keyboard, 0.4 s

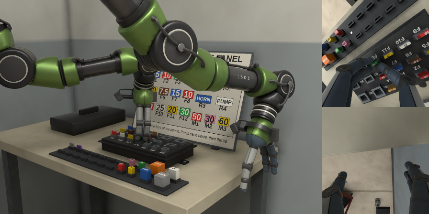R 239 371 844, 0 100 0, 66 0 75, 126, tips 0 -75 146, 12 74 147, -12 74 147. L -63 312 1017, -5 97 -22, -18 20 96, 9, tips 0 13 145, 12 -14 146, -12 -13 146. Base. Camera 376, 0 22 98, 100 1 0

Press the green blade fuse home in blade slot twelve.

L> r10 i2 e9 l1 z2 thumb 0 2 1 index 0 0 1 middle 0 -1 0
